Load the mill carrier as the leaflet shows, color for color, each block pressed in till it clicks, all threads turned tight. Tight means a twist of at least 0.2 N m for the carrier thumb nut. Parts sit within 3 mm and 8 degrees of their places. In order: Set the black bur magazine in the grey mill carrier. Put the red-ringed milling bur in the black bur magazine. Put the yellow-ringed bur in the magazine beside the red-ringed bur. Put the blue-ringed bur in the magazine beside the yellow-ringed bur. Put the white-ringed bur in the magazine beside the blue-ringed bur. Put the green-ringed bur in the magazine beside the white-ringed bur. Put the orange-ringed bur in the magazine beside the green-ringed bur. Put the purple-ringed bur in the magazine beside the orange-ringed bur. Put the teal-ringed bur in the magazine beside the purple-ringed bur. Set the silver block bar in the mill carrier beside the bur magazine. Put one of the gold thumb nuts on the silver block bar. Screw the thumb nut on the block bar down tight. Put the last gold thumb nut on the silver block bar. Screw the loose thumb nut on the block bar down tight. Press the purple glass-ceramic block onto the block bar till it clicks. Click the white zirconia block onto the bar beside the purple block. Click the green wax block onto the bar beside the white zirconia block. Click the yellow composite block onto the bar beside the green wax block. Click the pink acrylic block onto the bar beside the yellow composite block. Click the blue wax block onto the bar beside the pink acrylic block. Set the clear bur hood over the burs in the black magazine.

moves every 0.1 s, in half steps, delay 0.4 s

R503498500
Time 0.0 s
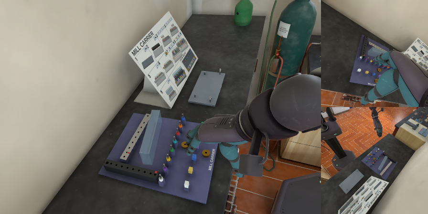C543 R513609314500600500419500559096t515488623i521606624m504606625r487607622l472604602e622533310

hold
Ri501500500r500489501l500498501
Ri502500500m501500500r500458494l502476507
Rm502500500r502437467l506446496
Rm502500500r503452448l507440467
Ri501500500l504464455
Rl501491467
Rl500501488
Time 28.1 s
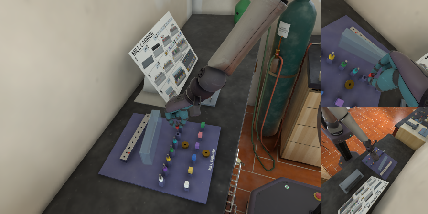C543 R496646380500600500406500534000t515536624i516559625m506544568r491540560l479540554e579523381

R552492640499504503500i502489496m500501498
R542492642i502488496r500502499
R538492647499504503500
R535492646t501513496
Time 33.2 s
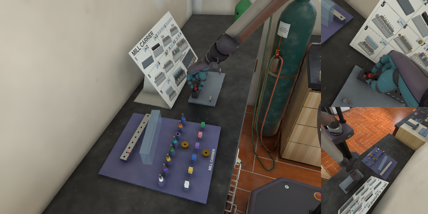C543 R519655439498600500408498539011t515528625i515566625m506543566r490540559l478540554e598535411

R473460428500498500500m500501502r500500502
R461468394r500500502l500500501e481472458
R454476376501498497500e483482470
R450482364e480490479
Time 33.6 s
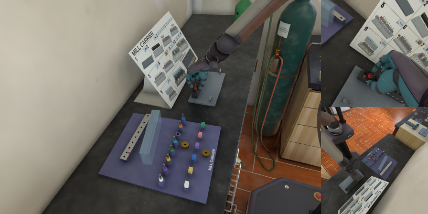C543 R518653438498600500408498539012t515528625i515567625m506543573r490540563l479539558e596532408

R449486362501498497500e472494476
R448486360
R448488360500496500500
R448486360
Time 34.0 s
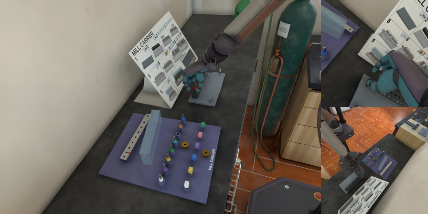C543 R512648423498600500408498538012t515528625i515566625m506544574r490540565l479539560e594528402

R448486360e447500462
R449486362500498500500e446504460
R448486360e444508459
R449486362499498498500e441512458
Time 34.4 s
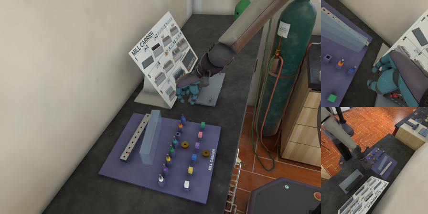C543 R504646402499600500407499537012t515528625i515566625m506544574r490540566l479539560e588528397

R448486360
R447492363499496498500
R450502364
R458518385
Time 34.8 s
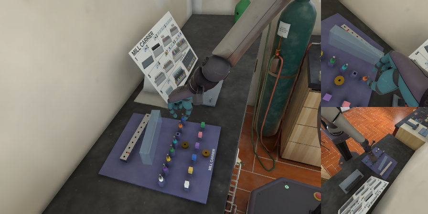C543 R495644381499600500407499536012t515528625i515566625m506544574r490540566l479539560e579528391

R471536416
R485540452
R494530479
hold
